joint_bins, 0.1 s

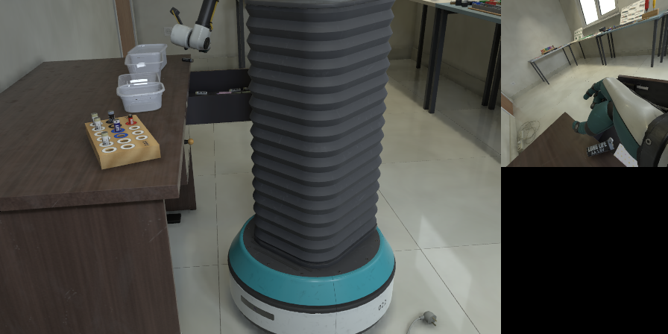R joints -59 57 87 30 -95 -131, -137 -687 786, -33 -80 -51, -94 30 14, 35, tips 15 12 125, 15 81 125, 7 43 74, -10 40 66, -21 39 60. Torso joints 343. Base. Camera 1106 797 1141, -65 -63 -42, -68 73 -3

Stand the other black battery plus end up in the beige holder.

129 113 129 91 129 135 94 128 128 128 128 128 128 128 128 128 128 128 128 128 128 128 128 128 128 128
